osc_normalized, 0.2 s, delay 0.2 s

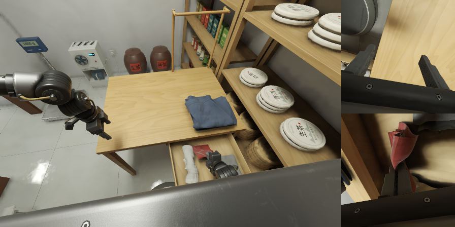R 315 -260 765, 66 0 -75, -75 0 -66, 3. L 457 249 960, 3 -14 -99, 99 17 0, 81. Base. Head -9 54. Camera 122 -11 1503, 58 -9 -81, -15 -99 0

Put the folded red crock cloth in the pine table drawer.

[-0.029, -0.010, -0.014, -0.010, 0.027, -0.001, 0.94, 0.000, 0.000, 0.000, 0.000, 0.000, 0.000, -0.47, 0.000, 0.000, 0.000, 0.000, 0.000]
